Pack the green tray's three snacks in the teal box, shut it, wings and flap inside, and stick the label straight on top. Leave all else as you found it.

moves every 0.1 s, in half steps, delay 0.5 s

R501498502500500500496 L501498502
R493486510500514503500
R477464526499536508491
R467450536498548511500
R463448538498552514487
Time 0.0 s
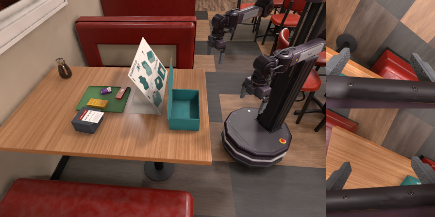C544 R568663522500600500542500409110e643611574 L596671428500600500542500409110e679610465

R463448538498554514500
R464448540498554511483
R464448540498552511500
R463448538499552513495
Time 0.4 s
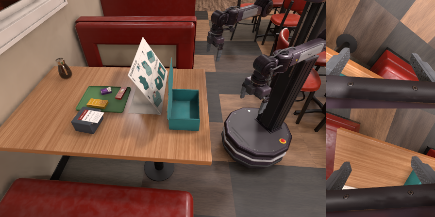C544 R565658526496600500526501403110e643611575 L596671428500600500542500409110e679610465

R465446537499552513500
R466448539498552511496
R466448539496552512500
R467448540499552513500
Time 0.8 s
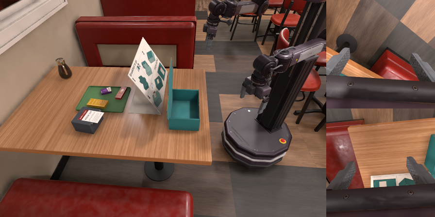C544 R557647534487599501485500401093e638610581 L596671428500600500542500409110e679610465

R476460529500538510500
R489482513
hold
hold
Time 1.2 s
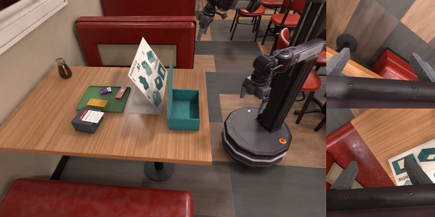C544 R548636542479598507448495415084e630608588 L596671428500600500542500409110e679610465

R504498499500500500500
hold
hold
B503500502
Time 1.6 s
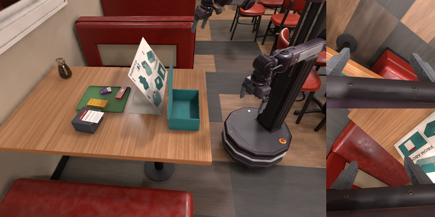C544 R544629547476596511431491428084e623605593 L596671428500600500542500409110e679610465

R503500500 B508499505
B513499508
B518498510
B523498513
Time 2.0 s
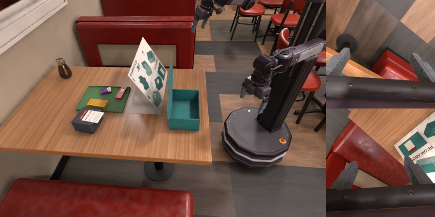C544 R544629547476596511431491428084e623605593 L596671428500600500542500409110e679610465

B528498516
B533498519
B537497522
B540497524
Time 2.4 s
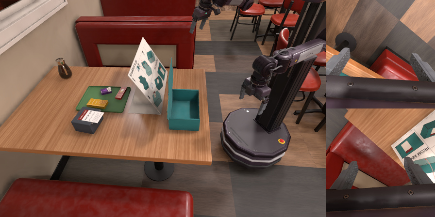C544 R540629544476596511432491427084e619605591 L594671426500600500544500410110e677610464

B543497525
B546497527
B549496529
B551496530
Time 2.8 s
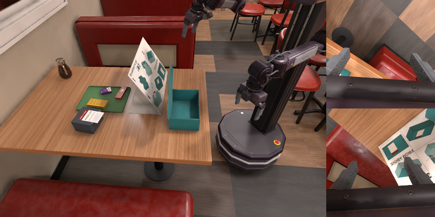C544 R525629529475596509437491423084e600605581 L586671415500600500549500413110e666610458

B553497531
B554497532
B555496532
L504500499 B555496532
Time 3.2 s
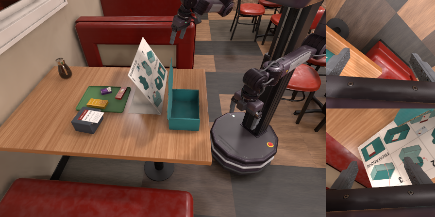C544 R509629512475596507442491419084e583605571 L578671402500600500555500417110e656610452

B555496532
B554496532
B553497531
B551497530
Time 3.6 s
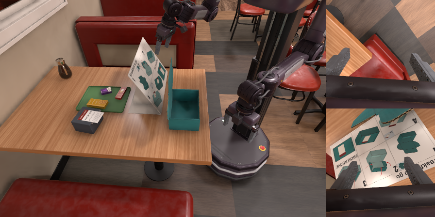C544 R487629483474596505452491413084e552605548 L568671382500600500564500423110e639610438

B549497529
B546496527
B543497525
B539497523
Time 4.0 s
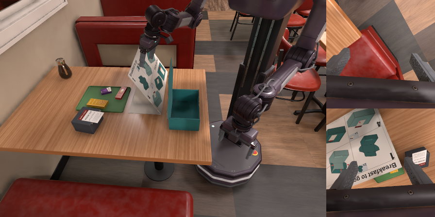C544 R470630456474597502460491409084e528605527 L560671363500600500571500430110e626610426

B536497521
B532497519
B527498516
B522499513
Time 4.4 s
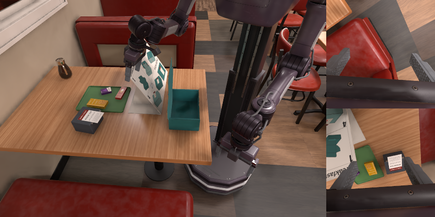C544 R459630433474596500467491406084e514605511 L556671347500600500576500435110e618610417

B517499510
B513499508
B507499505
hold
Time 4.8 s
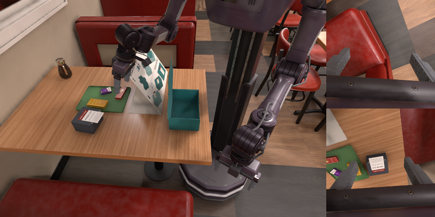C544 R450630413474597498474491404084e498605491 L553671333500600500581500441110e609610405

hold
R484518536499498498500
R463540565498498497500
R457550577495498493500
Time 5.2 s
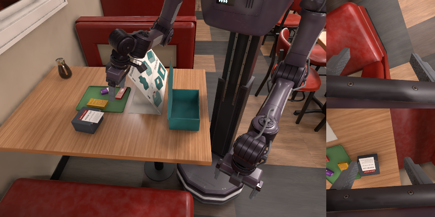C544 R448629405474596498476491403084e493605485 L553671328500600500582500443110e606610402

R457548577494496492497
R457548577494496492500
R455548576495496493500
R454548577497496495496
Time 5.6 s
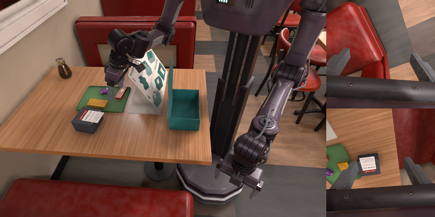C544 R445632410475597497477491403084e496606486 L553671329500600500582500443110e606610402

R452550578498498497495
R450552575499500498500
R450552572500500500497
R452554571
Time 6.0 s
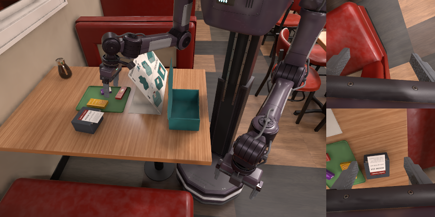C544 R435643427481598492479488403081e514610483 L553671328500600500582500443110e606610401

R452554571498502501500
R451556569
R450560565
R451564562501498502500
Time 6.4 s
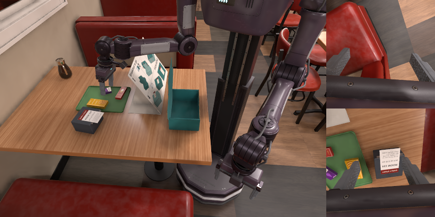C544 R425655443484598490480487403073e520611471 L553671328500600500582500443110e606610401

R451564562507498503500
R450566565518500505500
R455560564526502506500
R473536541519502506500
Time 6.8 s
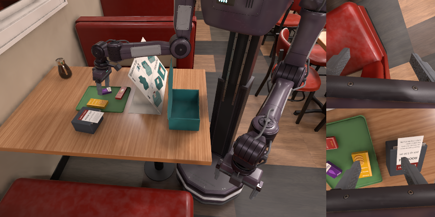C544 R414668459485598489479486403073e514610463 L553671328500600500582500443110e606610401

R493508515508500504500
hold
R502496499
hold
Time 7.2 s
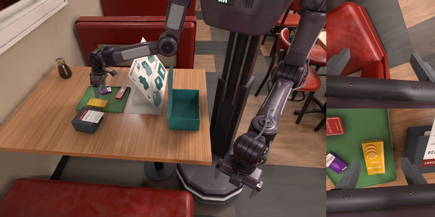C544 R403683472483599498480494402073e501608465 L552671329500600500582500443110e606610401

hold
hold
hold
R504494499
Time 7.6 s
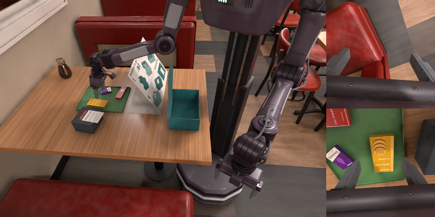C544 R401686476481598504480500402073e498608469 L553671328500600500582500443110e606610401

hold
R504496499
hold
hold
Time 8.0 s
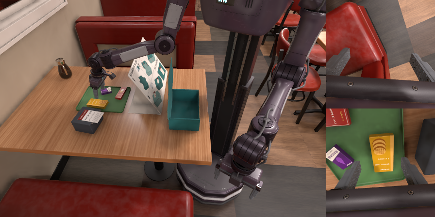C544 R400686476481598504480500402073e498607469 L552671329500600500582500443110e606610401

R482532503501502504500
R466566504502502506500
R470578502
R481572501501500504500
R494558502
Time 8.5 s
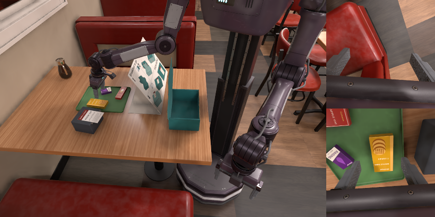C544 R401686476481598504480500402073e498608469 L552671328500600500582500443110e606610401

R503540500
R504518499
hold
hold
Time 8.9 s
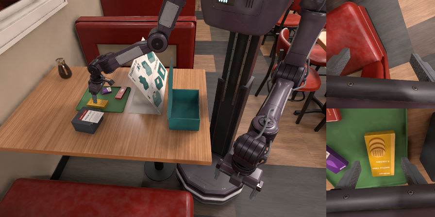C544 R395699476479598505478500402073e485602469 L552671328500600500582500443110e606610401

R503496500500500500494
hold
hold
hold
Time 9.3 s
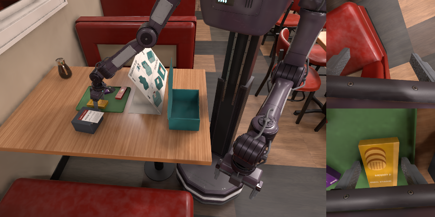C544 R394707476478597505478500402073e479599470 L552671329500600500582500443110e606610402

R504498499500500500494
hold
R503496500500500500494
hold
R503496500500500500494
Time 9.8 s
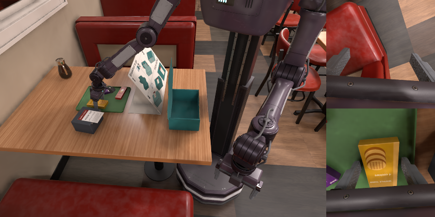C544 R394707476478597505479500402067e479599470 L552671329500600500582500443110e606610401

R503496500
R503496500500500500494
hold
hold
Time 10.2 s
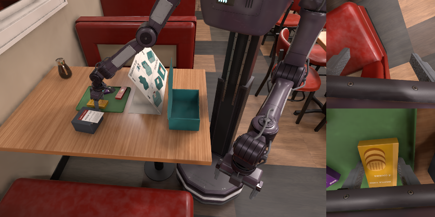C544 R394707476478597505479500402058e478599470 L552671328500600500582500443110e606610401

R503468498
R504440495
R511418485502500499500
R518410473505502497500
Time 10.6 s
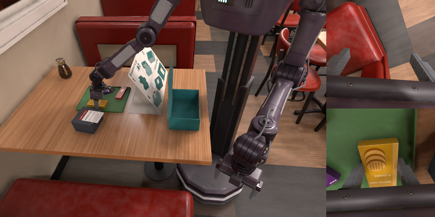C544 R394707476478597505479500402057e478599470 L552671329500600500582500443110e606610401

R531416454505504494500
R548428439504502492500
R562440432505500494500
R572450432504500495500
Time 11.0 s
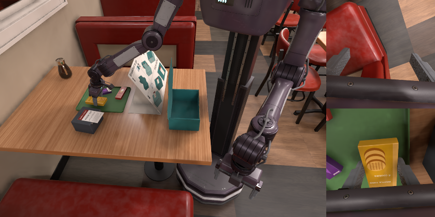C544 R395697475479598506479501402057e488604468 L552671329500600500582500443110e606610401

R580456436
R585458440499498498500
R586460442
R587462443499498498500
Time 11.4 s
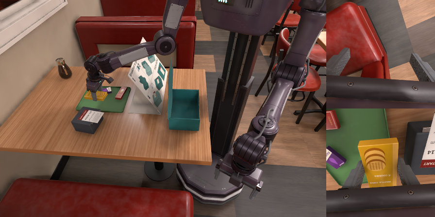C544 R402682465482598509477505403057e497607467 L552671328500600500582500443110e606610401

R588464445497496500500
R590464446497496500500
R591464448497496500500
R590464451497496500500
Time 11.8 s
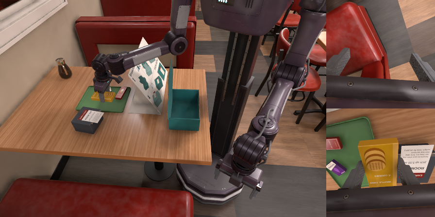C544 R419672451484598510478506403057e509610472 L552671328500600500582500443110e606610401

R593464451496496501500
R593466451496496501500
R594466453496496501500
R594466456496496501500
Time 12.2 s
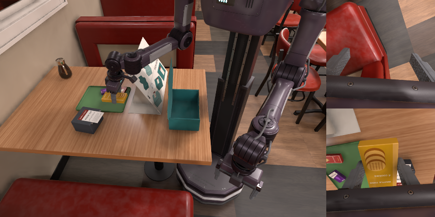C544 R438664438483598508480504402057e516610483 L553671328500600500582500443110e606610401

R595468457497496500500
R598470458497496500500
R599470460496496501500
R599472464496496501500
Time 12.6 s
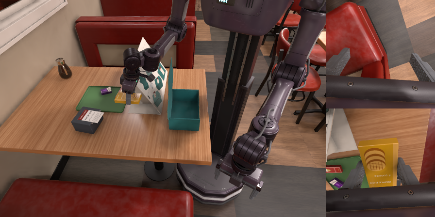C544 R460655426481598503484500401057e507605499 L553671328500600500582500443110e606610401

R602474467494496499500
R604476471494496499500
R607484481
R606494491497498500500
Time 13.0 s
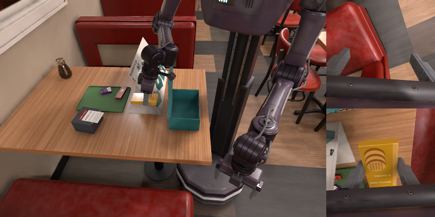C544 R478650418481598501486498401057e495601501 L552671328500600500582500443110e606610401

R602512509497498500500
R590532530
R563554554503500500500
R534572569507500503500
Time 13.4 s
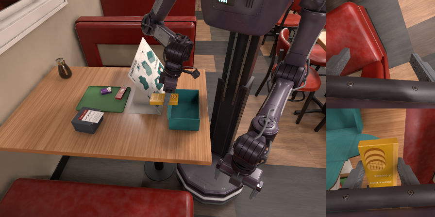C544 R500644411481598497489495401057e483598494 L553671328500600500582500443110e606610401

R513580577507502503500
R501580578505502504500
R494578578504500502500
R490578576504500502500
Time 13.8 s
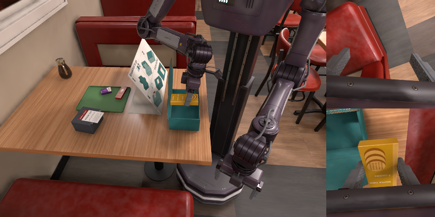C544 R521651416480598497490495401057e479598487 L553671328500600500582500443110e606610401

R487578575
R487570568
R492542545500498500500
R499514516
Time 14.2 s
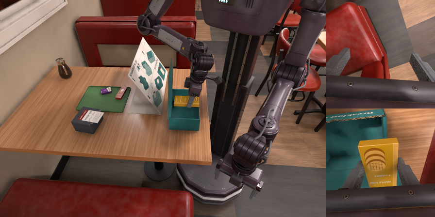C544 R523666430478598501490498401057e479596493 L553671328500600500582500443110e606610401

hold
hold
hold
hold
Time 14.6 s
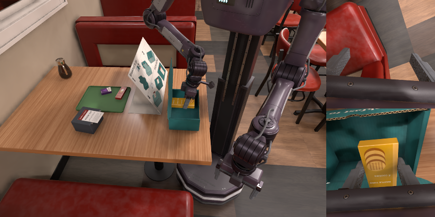C544 R520682445478597502490500401057e485594507 L553671329500600500582500443110e606610401

hold
hold
R503500500
hold
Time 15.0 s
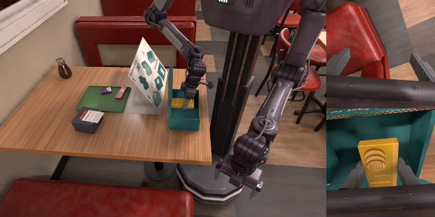C544 R520683445478598502490500400057e486593509 L552671328500600500582500443110e606610401

hold
R501498502
R501518502
R501554502
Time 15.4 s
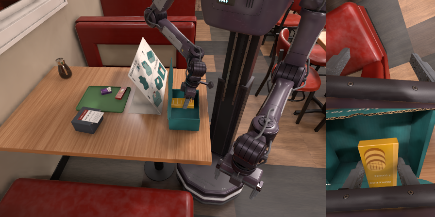C544 R520683446478598502490500400057e486593509 L553671329500600500582500443110e606610401

R501580502
R501584502500500503500
R502572503
R503554500
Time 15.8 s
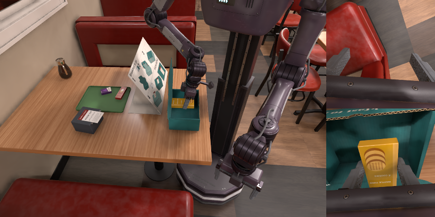C544 R520683445478598502490500400057e486593509 L553671328500600500582500443110e606610401

R501536502499500498512
R500516500
R500504500
hold
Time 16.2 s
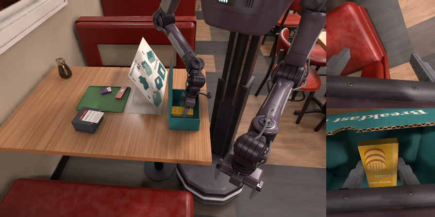C544 R520700446477597503490500400057e496598509 L553671329500600500582500443110e606610401

hold
hold
hold
hold
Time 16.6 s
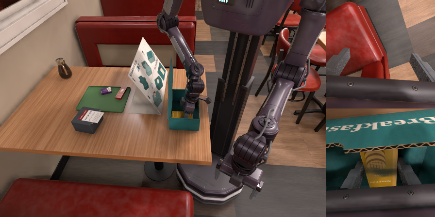C544 R519707446477597502490500400066e501600508 L553671328500600500582500443110e606610401

hold
hold
R500500503
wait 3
R501468502
R502434499500502500500e466482511
R501410492498510501500e456480507
R499398481497518502500e454486493
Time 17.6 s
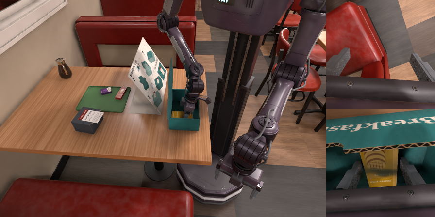C544 R519707446477597502490500400069e501600508 L553671328500600500582500443110e606610401

R497396465494520502500e445492470
R494400450492520503500
R487406440491520501500
R481412435492522499500
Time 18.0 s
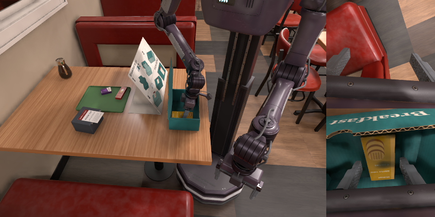C544 R519695445477597502487499401069e495597509 L553671328500600500582500443110e606610401

R473418431492524496500
R466420428491526491500
R456426431494526487500
R443436437494528485496
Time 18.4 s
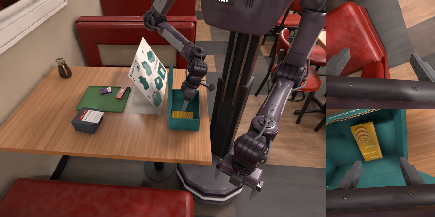C544 R518673435477597500473493404069e482595500 L553671328500600500582500443110e606610401

R426448447493528483500
R412460459491526484494
R402478479491524487500e557526484
R393494497492522489500e558524478
